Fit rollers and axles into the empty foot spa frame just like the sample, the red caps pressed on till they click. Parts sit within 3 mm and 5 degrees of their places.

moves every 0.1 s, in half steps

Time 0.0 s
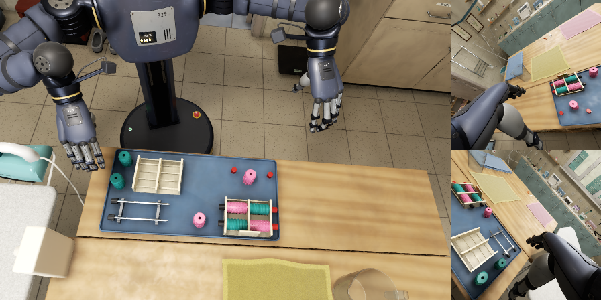C563 R437673332500600500531500405096t515488623i521606624m504606625r487607622l472604602e356659357 L566647350500600500469500595096t515512623i521394624m504394625r487393622l472396602e592642433

hold
R500496500 L500496500
R500486500e500486500 L500486500e500486500
R500474500e500472500 L500472500e500472500
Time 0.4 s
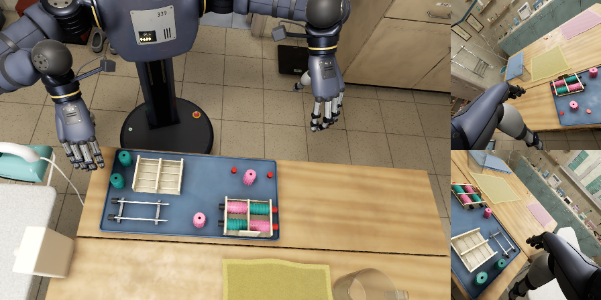C563 R437671331500600500531500405096t515488623i521606624m504606625r487607622l472604602e356657357 L566645350500600500469500595096t515512623i521394624m504394625r487393622l472396602e592640433

R499462502e500464500 L499462502e500464500
R499452502e503460497 L499452502e499458497
R500452500e503456497 L500452500e499456497
R500458500e501460498 L500458500e501460498
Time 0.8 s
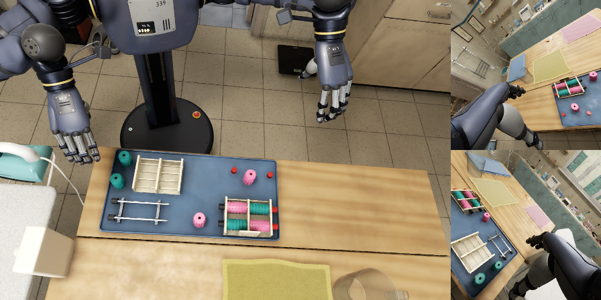C563 R437661332500600500531500405096t515488623i521606624m504606625r487607622l472604602e356649357 L566635350500600500469500595096t515512623i521394624m504394625r487393622l472396602e592631432

R500458500e500460500 L500460500e500460500
R500462500e499460502 L500462500e500460500
R500460500e499458502 L500458500e500458500
R499456502e500454500 L500454500e500456500
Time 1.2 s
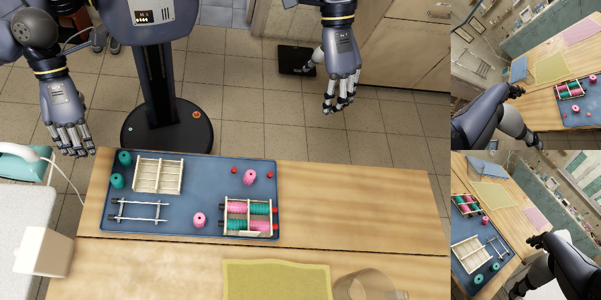C563 R437651332500600500531500405096t515488623i521606624m504606625r487607622l472604602e356639357 L566625350500600500469500595096t515512623i521394624m504394625r487393622l472396602e592622432

R500456500e500456500 L500456500e500458500
R500458500e500458500 L499460502e500458500
R500460500e500458500 L499460502e501458503
R500460500e500460500 L500460500e500458500
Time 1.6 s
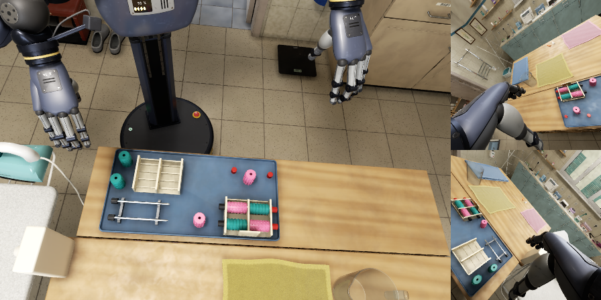C563 R437643332500600500531500405096t515488623i521606624m504606625r487607622l472604602e356630357 L566617350500600500469500595096t515512623i521394624m504394625r487393622l472396602e592613432

R499460502e500460500 L500460500e500458500
R500464500e497462501 L500464500e501462503
R500476500e496468505 L500474500e502468505
R500488500
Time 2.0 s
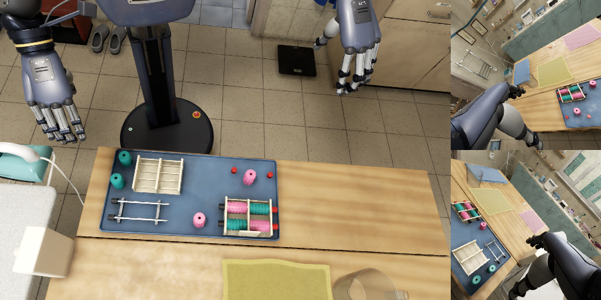C563 R437635332500600500531500405096t515488623i521606624m504606625r487607622l472604602e356622357 L565609350500600500469500595096t515512623i521394624m504394625r487393622l472396602e592604433

L500498500
R500500500
hold
hold
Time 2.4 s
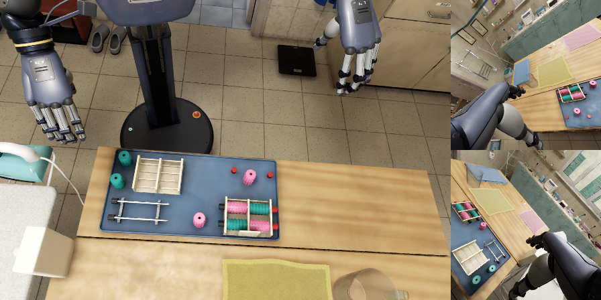C563 R437635332500600500531500405096t515488623i521606624m504606625r487607622l472604602e356621357 L566610350500600500469500595096t515512623i521394624m504394625r487393622l472396602e592604433

hold
Ri499500500m500496500
Ri497500500m500476497r500484501l500495502
Ri496500500m501449480r500456492l502471507
Ri495500500m502445456r502438465l506442491
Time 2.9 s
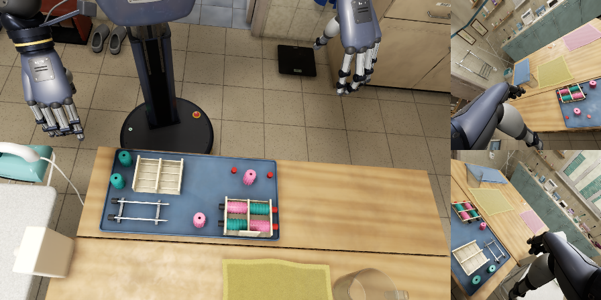C563 R437635332500600500531500405083t515488623i518605624m505567615r487575619l473586608e356621357 L566609350500600500469500595096t515512623i521394624m504394625r487393622l472396602e592604433

Rm502465456r503452448l507441463
Rm501487472r503477457l505466455
Rr501496479l501492466
Rm500499495l500500489
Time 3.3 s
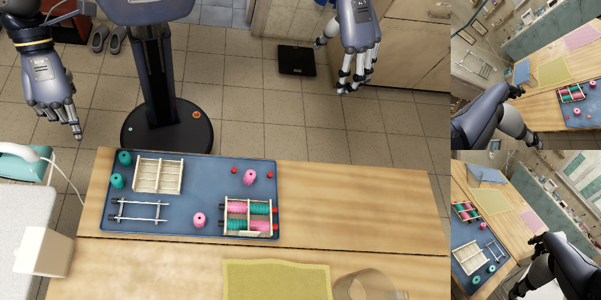C563 R437635332500600500531500405072t515488623i515605624m506544578r490539571l478539565e356621357 L566609350500600500469500595096t515512623i521394624m504394625r487393622l472396602e592604433

Rr500501496l501500495
hold
Rr500500498 Li499500500m500513500r500505501
Rr500500499l500501499 Li497500500m500539491r500528499l501515506
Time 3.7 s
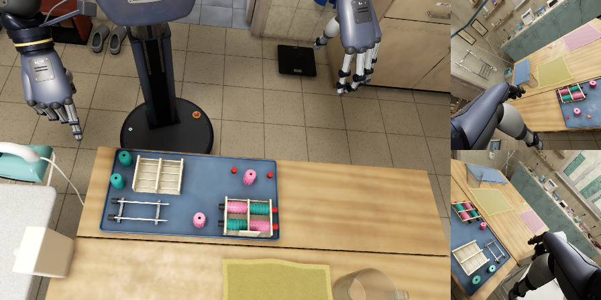C563 R437635332500600500531500405072t515488623i515605624m506544574r490540567l479539560e356621357 L566609350500600500469500595096t515512623i521394624m504401625r488396622l472396602e592604433

Li495500500m501557468r501560478l505546502
Li495500500m502547453r502559452l507563478
Lm502524459r503535447l506548454
Lr502509466l503520458
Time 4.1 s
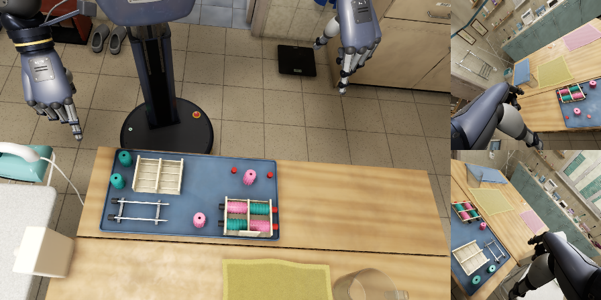C563 R437635332500600500531500405072t515488623i515605624m506544574r490540566l479539560e356621357 L566609350500600500469500595072t515512623i515395624m506456581r490460579l478460584e592604433

Ll500500479
Lr500500497l500498494
Ll500499497
Ll501500497
Ll501500499
Ll501501499
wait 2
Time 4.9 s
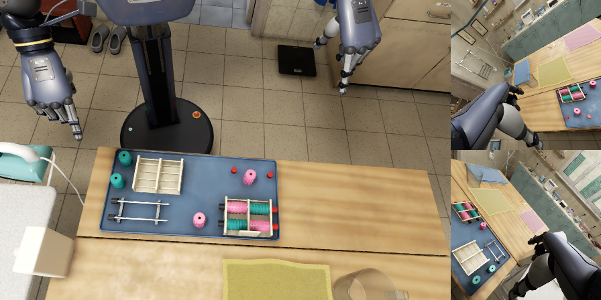C563 R437635332500600500531500405072t515488623i515605624m506544574r490540566l479539560e356621357 L566609350500600500469500595072t515512623i515395624m506457574r490460566l479461560e592604433

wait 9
R502504501t500501500i500498501
R506520500500502500500t500509502i500485502
R514540501501506498500t500511501i500483501
R525562503501508498500t500515501
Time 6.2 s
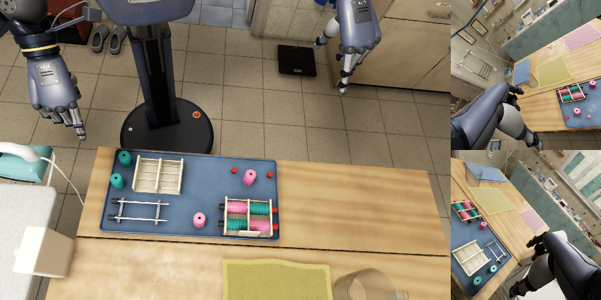C563 R439640332501600500529500404058t515495624i515592626m506544574r490540566l479539560e357623357 L565609350500600500469500595072t515512623i515395624m506457574r490460566l479461560e592604433

R530580501500510496500t500512500i500490500
R533590502500512496500t500511500i500494500
R533590502501512496500t500511500i500494500
R533590502501512498500t500504500i500495500e524542492
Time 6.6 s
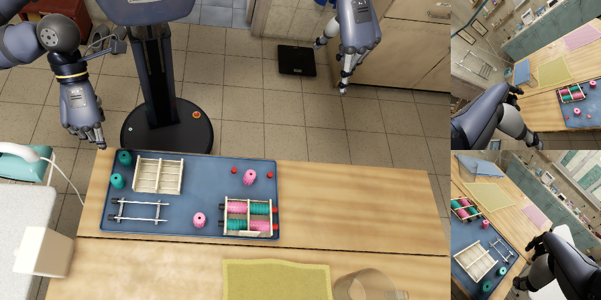C563 R446659332503600501521500402039t515509625i515583625m506544574r490540566l479539560e361633356 L566609350500600500469500595072t515512623i515395624m506457574r490460566l479461560e592604433

R533590504499512497500t500503500
R533588504500512496500t500499500i500499500
R533588502500512496500t500514498i501486498m500500498r500500498l500500499
R533590502500512496500t500502500i499500500m500499500r499500500l500499500
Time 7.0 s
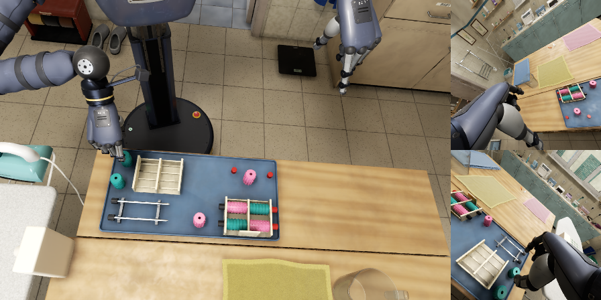C563 R453679333506600501512500401032t515514624i515577625m506544574r490540566l479539559e367644355 L566609350500600500469500595072t515512623i515395624m506457574r490460566l479461560e592604433

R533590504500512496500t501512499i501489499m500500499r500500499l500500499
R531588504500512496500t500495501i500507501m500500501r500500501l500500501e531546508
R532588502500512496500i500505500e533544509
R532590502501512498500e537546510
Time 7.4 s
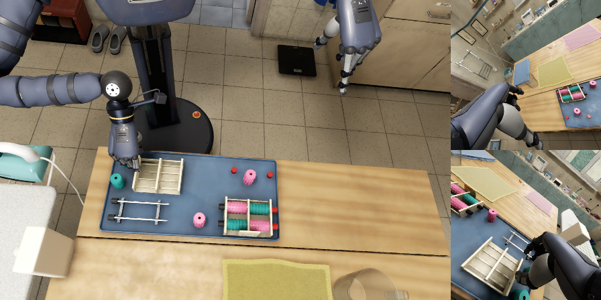C563 R460696333508600500504500400025t516519624i516574625m506544574r490540566l479539559e374655357 L566609350500600500469500595072t515512623i515395624m506457574r490460566l479461560e592604433

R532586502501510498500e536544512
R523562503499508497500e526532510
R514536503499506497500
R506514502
